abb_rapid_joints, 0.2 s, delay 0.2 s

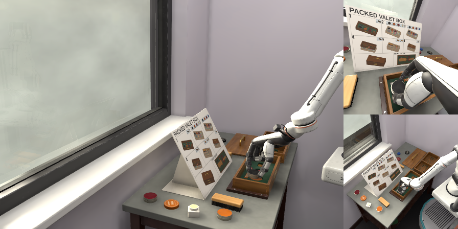R joints -64 11 129 -78 48 136, 399 399 89, 14 31 -94, 90 -43 -1, 30, tips 21 31 177, 21 101 178, 9 64 89, -15 60 80, -31 60 73. Torso joints 468. Base. Camera -114 1665 703, 58 -77 -27, -80 -60 1
MoveAbsJ [-64.1,10.7,129.3,-77.6,47.6,135.7], vmax, fine, tool0;
g_MoveTo 29.6;
Set_thumb [21.3,31.3,176.9];
Set_index [21.4,100.6,178.2];
Set_middle [9.1,63.8,89.3];
Set_ring [-14.5,60.1,79.9];
Set_little [-31.2,59.7,72.5];
Set_torso [467.8];
Set_base [0.0,0.0,0.0];

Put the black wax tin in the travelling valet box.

MoveAbsJ [-63.0,14.2,130.7,-83.9,44.7,143.6], vmax, fine, tool0;
g_MoveTo 14.5;
Set_thumb [22.1,42.5,174.4];
Set_index [22.5,90.6,176.2];
Set_middle [9.1,63.9,89.3];
Set_ring [-14.8,60.5,79.9];
Set_little [-30.6,59.7,72.4];
